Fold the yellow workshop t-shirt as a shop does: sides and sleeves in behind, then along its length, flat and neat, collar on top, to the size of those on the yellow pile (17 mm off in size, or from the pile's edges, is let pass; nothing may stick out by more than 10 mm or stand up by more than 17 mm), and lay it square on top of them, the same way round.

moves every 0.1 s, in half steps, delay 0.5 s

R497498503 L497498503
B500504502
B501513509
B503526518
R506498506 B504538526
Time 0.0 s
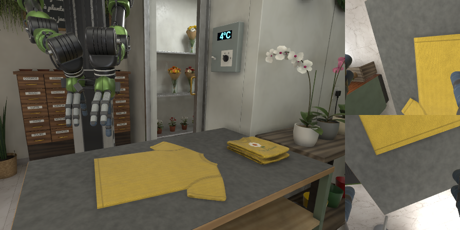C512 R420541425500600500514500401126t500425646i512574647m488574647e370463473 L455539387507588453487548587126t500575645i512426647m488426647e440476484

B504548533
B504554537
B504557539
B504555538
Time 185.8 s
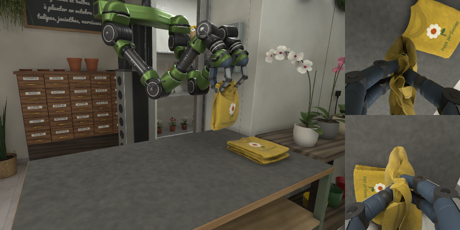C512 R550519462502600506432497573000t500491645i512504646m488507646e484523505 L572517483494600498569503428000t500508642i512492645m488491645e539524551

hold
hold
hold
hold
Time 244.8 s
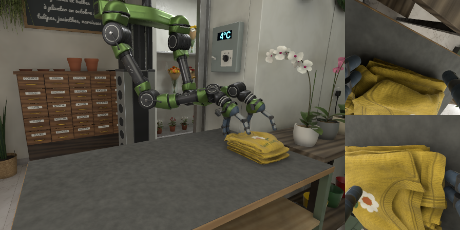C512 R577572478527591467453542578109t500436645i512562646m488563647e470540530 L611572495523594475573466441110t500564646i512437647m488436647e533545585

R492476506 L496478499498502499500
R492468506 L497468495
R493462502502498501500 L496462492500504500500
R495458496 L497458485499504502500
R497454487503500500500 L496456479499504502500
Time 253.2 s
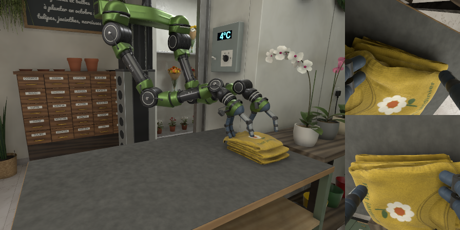C512 R577568466527595482453529583096t500443646i512556647m488557647e474536522 L610569485510596473571474435097t500558646i512444647m488443647e538541578

R488504490535506498500 L498502499509498530500t500502499
R488508493535506498500 L498506499509498530500
R491512492534506497500 L497510497510498529500
R492514494534506497500 L497512497508498528500
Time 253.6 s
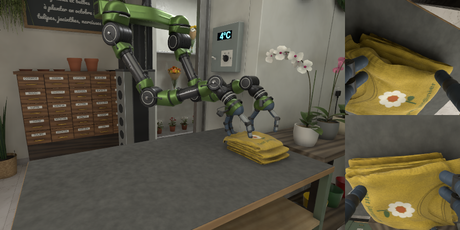C512 R575567465528596497456516589097t500442646i512556647m488557647e475535519 L610568485497597477575487435092t500555646i512446647m488445647e544537574

R494516495531506497500 L495512496508498525500
R494514495525504497500 L494512498506498521500
R494512498520504498500 L496510499505498517500
R496510499516502500500 L496510499504500514500
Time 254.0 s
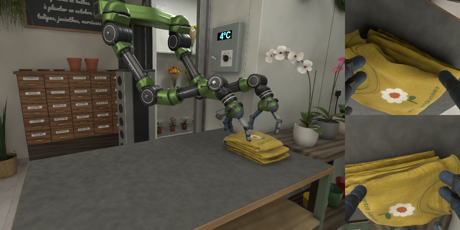C512 R574568464529595514459499591097t500442646i512556647m488557647e476533514 L610568485480596482576503436097t500558645i512443647m488444647e549532570

R497508500511502499500 L496506499502500510500
L497504500502500507500
R497502500 L497502500
R497500500
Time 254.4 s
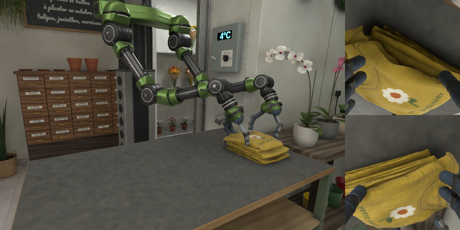C512 R573571463531591528462484591097t500442646i512556647m488557647e477531509 L609570484468594485576516437097t500558645i512443647m488444647e554528566

hold
hold
R500498503502500501500 L496496499502500501500
R505496504502498501500 L493496496503500503500
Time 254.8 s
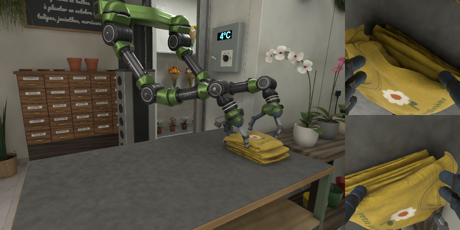C512 R573572463532589534463479590097t500442646i512556647m488557647e477530508 L609572484463592487575521437097t500558645i512443647m488444647e556526565

R508496506 L491496495505500504500
R508496506 L489498494505500504500
R506498508 L487500494
R506498508 L487498494503500503500
R508498509500498500500 L487498494502500504500
R509500508 L487498494502500504500
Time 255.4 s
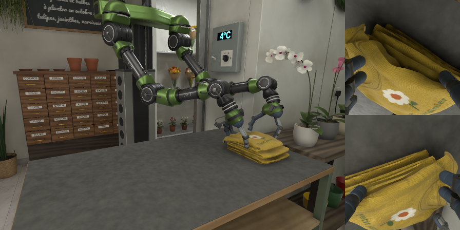C512 R573572463531589534463478590097t500442646i512556647m488557647e477529507 L609572484462592487575523437097t500558645i512443647m488444647e557525564

R508500506 L488500495
R506502505501498498500 L488502495500500500500
R506502505 L490502497
R503504505 L491502498
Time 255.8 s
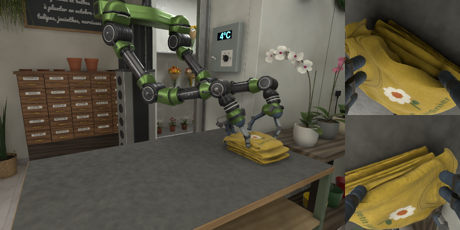C512 R575572464531589535462478590097t500442646i512556647m488557647e478529507 L607572483460591489574525438097t500558645i512443647m488444647e557524563

R503504505 L493504499498500496500
R502506504 L494506501
R500506503 L494508501498500496500
R499506502 L494508501497500497500
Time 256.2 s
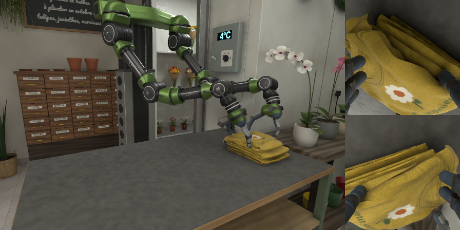C512 R576572465531589535461478590097t500442646i512556647m488557647e479528507 L606572482458590490574527438097t500558645i512443647m488444647e557523562

R499508502 L494510501497500497500
R499510502500498500500 L496510502497500497500t500500501
R500510503497498500500 L496512502495500496500
R499512504496498499500 L496512502495502496500
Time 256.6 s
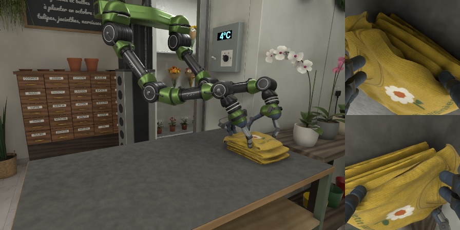C512 R577573465531588535461478589097t500442645i512556647m488557647e480528507 L605573481460591489574526438097t500558645i512443647m488444647e556524562

R499512504496500499500t500499500 L496512502497502495500
R499512504496500499500 L494512501497502495500
R497512503496500499500 L494512501498500496500
L494512501497500497500
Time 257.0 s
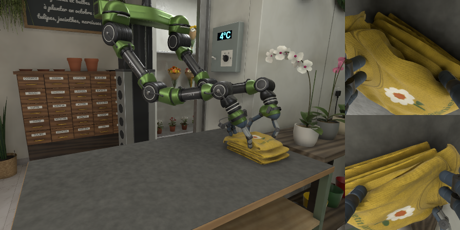C512 R577574465531588535461479590097t500443645i512556647m488557647e480528508 L604573481462592487575522438097t500558645i512443647m488444647e555526564

R497510503498498499500 Lt500501500
hold
hold
Rt500499500
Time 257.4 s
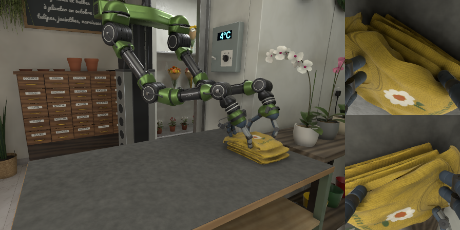C512 R577574465533589531461483590097t500443645i512556647m488557647e479529509 L604574481466593484576517437097t500557646i512443647m488444647e553528565

hold
hold
R500508500502498501500t500492500i500507500m500506500 L498508499500502500500t500509499i500494500m500494500
R503508497497498500500t500490500 L498508496498504499500t500510499
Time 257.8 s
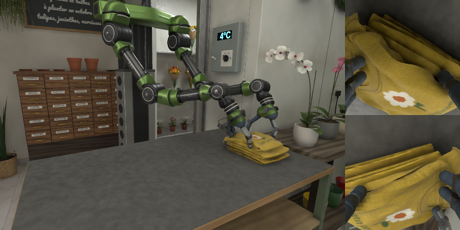C512 R577575466534590529460486591097t500442645i512556647m488557647e478530510 L604575481468593482576514437096t500557646i512443647m488444647e552530567

R502508494496498499500t500490500i500505500 L499508494497506497500t500511499
R504508493496498499500t500492500 L504508493497504497500t500509499
Rt500494499
Rt500496499m500499500 Li500499499
R498504499500498500500t500504501i500497501m500496501 Lt500498500i500501500m500501500
Rt500509501i500494501m500494501 Lt500493502i500504501m500504501
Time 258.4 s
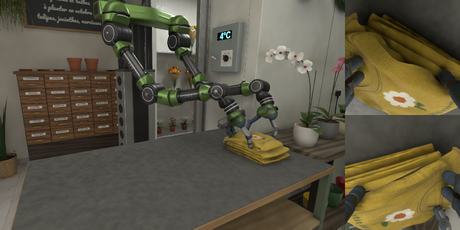C512 R577575466534590528460487591105t500439646i512561647m488561647e478530510 L604575481469593481576513436104t500561646i512439647m488439647e551530567

Rm500494501 L499504502502502501500t500490502i500506501m500506501
R497504503502500501500t500507501i500496500
Ri500497500m500497500 Lt500492501
Rt500503500i500499500m500499500 Lt500495500
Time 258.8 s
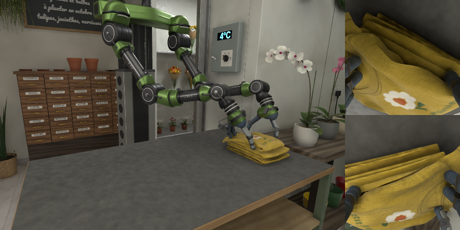C512 R578575465535590526459490591111t500434646i512563647m488562647e478530510 L605575480470593480575510435112t500567646i512437647m488438647e551530567

Rt500501500 L495504503502500501500t500497500i500501500m500500499
Ri500501499m500501499 Lt500499500
hold
R498502499t500499500i500503500m500503500 L500502500t500501500i500499500m500497500
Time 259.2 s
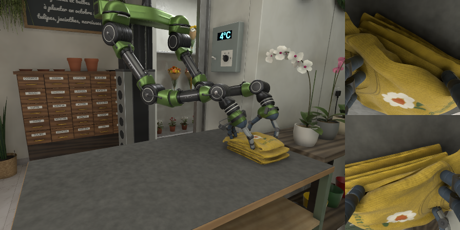C512 R578575464535590526459490590100t500440646i512557648m488556648e477531510 L605575480471593480575510435103t500562646i512441647m488443648e551530567

R500502497503498503500t500495500i500507500m500508500 L501502498503502503500t500505500i500494500m500493500
R502500494t500491500i500510500m500511500 L503500497t500509500i500491500m500489500
R504500493506496502500t500491499i500508499m500509499 L504500495505502504500t500509499i500491499m500491499
Rt500492498 L504502495t500509498i500494499
Lt500507498i500498499
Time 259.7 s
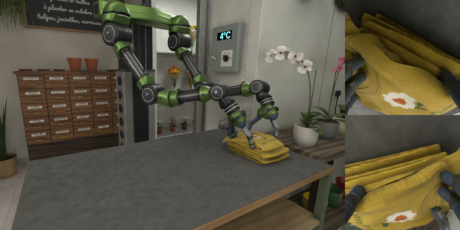C512 R578575464535590526459490591099t500440646i512557647m488556647e477531510 L605575480471593480575510435100t500560646i512442647m488444647e551530567

Rt500496499i500501500 L501502498t500506499m500499500
Rt500497499m500501500 Lt500506499
R497500500
Rt500499500
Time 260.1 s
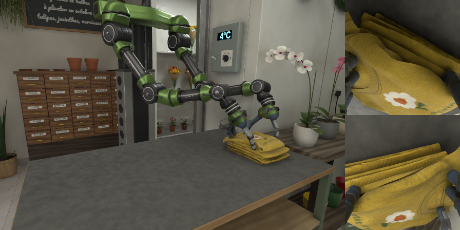C512 R579575464534590527458489590117t500433646i512567647m488566647e478530510 L605575480470593482574511434116t500566646i512433647m488433647e552529566

Lt500502499
Rt500501500
Rt500501500 Lt500501499
hold
Rt500502501 Lt500500499
hold
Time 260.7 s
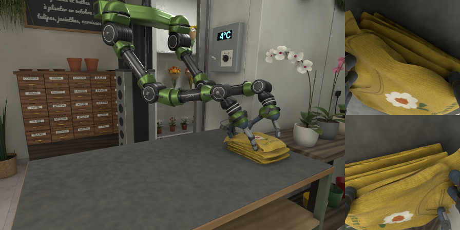C512 R579575463533590529457487589123t500428645i512568646m488568646e479529509 L606575479469593482574512434123t500572645i512432646m488431647e553528565

Lt500499500
Rt500502501
Lt500499501
R500498497505500504500t500509500i500492500m500492500 L500498500503500505500t500490501i500508500m500508500
R504494493515502507500t500512500i500488500m500487500 L504494495511498514500t500492502i500503501m500503501
R506492487522504511500t500512500i500488500m500488500 L508492491519496521500t500485503i500510502m500509502
R507490485527504512500t500505501i500497500m500497500 L509490489521496522500t500476502i500517502m500516502
R506492487522502511500t500515501i500490501m500490501 L506492492519498521500t500474502i500519502m500519502
R505494491516502508500t500524501i500483501m500482501 L504496495513498516500t500478500i500516500m500516500
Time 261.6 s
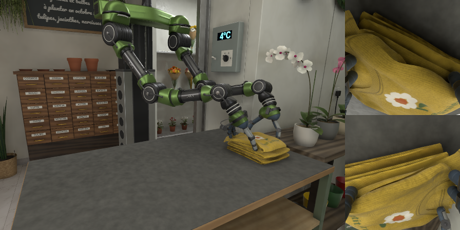C512 R579575463533590529457488590121t500430645i512568647m488568646e479529509 L606575479469593482574512434122t500571645i512432646m488432647e553528565

R502498494512502505500t500525499i500481500m500481500 L504496495508500509500t500484497i500513498m500513498
R501498496506502502500t500492499i500506499m500506499 L503498497503500503500i500510497m500510497
R500500497498502499500t500481499 L501500498498500496500t500492497i500511497m500511497
R498504499491502495500t500480499 L499504502490500490500t500495499i500509499m500509499
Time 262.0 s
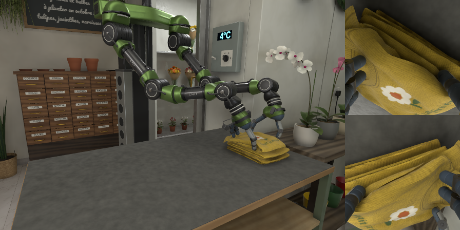C512 R580574461530588537460476588098t500441646i512557647m488556647e483524505 L607574477461591489573524436088t500552647i512447648m488446649e558521560

R497510503485500493500t500486498 L496508502487500484500
R497512503482500493500 L496510502487500484500
R497512503482500493500t500493499 L496508502487500484500t500499501i500503500
R497510503484500495500 L496506502489500488500t500500501
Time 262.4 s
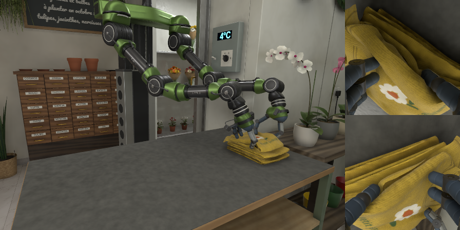C512 R581573460528586542461470587073t500456646i512546647m488546647e486519501 L608574477456589493572531438052t500533645i512463646m488463647e562515556

R497510503487500494500t500497500 L496506505490500490500i500502500
R497508503488500495500t500498500 L497504503492500491500
R497506503493500496500t500500501 L497504503494500492500
Rt500501500
